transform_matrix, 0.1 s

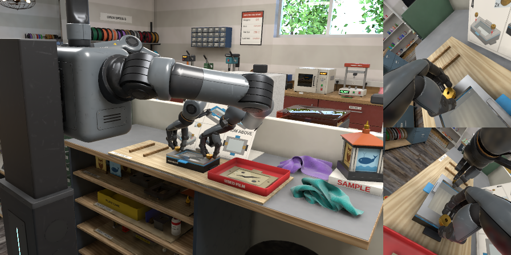R 508 -144 69, -1 0 -100, -1 100 0, 24, tips 17 27 123, 25 69 125, 6 68 124, -14 42 56. L 496 15 69, 1 0 -100, -6 -100 0, 24, tips 17 -27 123, 25 -68 125, 6 -67 125, -13 -42 57. Base. Camera -472 -839 473, 75 61 -24, 63 -77 2
right matrix: -1.000 -0.010 -0.009 0.508 -0.010 1.000 0.003 -0.144 0.009 0.003 -1.000 0.069; gripper: 0.024; thumb: 0.017 0.027 0.123; index: 0.025 0.069 0.125; middle: 0.006 0.068 0.124; ring: -0.014 0.042 0.056
left matrix: 0.998 -0.059 0.011 0.496 -0.058 -0.998 -0.001 0.015 0.011 0.001 -1.000 0.069; gripper: 0.024; thumb: 0.017 -0.027 0.123; index: 0.025 -0.068 0.125; middle: 0.006 -0.067 0.125; ring: -0.013 -0.042 0.057
base: 0.000 0.000 0.000

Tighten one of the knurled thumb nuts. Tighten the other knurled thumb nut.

right matrix: -0.894 -0.447 -0.013 0.510 -0.447 0.894 0.006 -0.142 0.009 0.012 -1.000 0.068; gripper: 0.036; thumb: 0.017 0.020 0.123; index: 0.026 0.075 0.125; middle: 0.006 0.073 0.124; ring: -0.014 0.041 0.061
left matrix: 0.923 0.385 0.011 0.497 0.385 -0.923 0.004 0.015 0.011 0.001 -1.000 0.068; gripper: 0.036; thumb: 0.017 -0.020 0.123; index: 0.026 -0.075 0.125; middle: 0.006 -0.073 0.125; ring: -0.013 -0.041 0.062
